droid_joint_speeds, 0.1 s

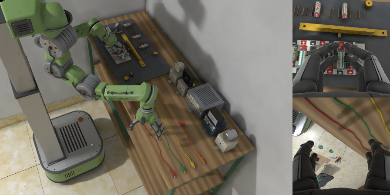R joints 52 -14 65 67 116 148 117, 331 -540 91, 0 -11 -99, 63 -77 9, 126, tips 18 -74 147, 18 74 147, -18 74 147, -18 -74 147. L joints -28 -37 51 99 133 98 -93, 470 76 69, 59 2 -80, 3 -100 -1, 11, tips 18 13 146, 18 -14 147, -18 -15 147, -18 15 147. Torso joints 734. Base. Camera -49 -1109 1206, 33 52 -78, 88 -47 6

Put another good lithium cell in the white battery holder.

[0.00, 0.00, 0.00, 0.00, 0.00, 0.00, 0.00, 0.00, 0.000, 0.000, 0.000, 0.000, 0.000, 0.000, 0.000, 0.000, 0.000, 0.000, 0.000, 0.000, 0.00, 0.00, 0.00, 0.00, 0.00, 0.00, 0.00, 0.92, 0.000, 0.000, 0.000, 0.000, 0.000, 0.000, 0.000, 0.014, -0.003, 0.000, -0.010, -0.003, 0.000, 0.000, 0.000, 0.00]
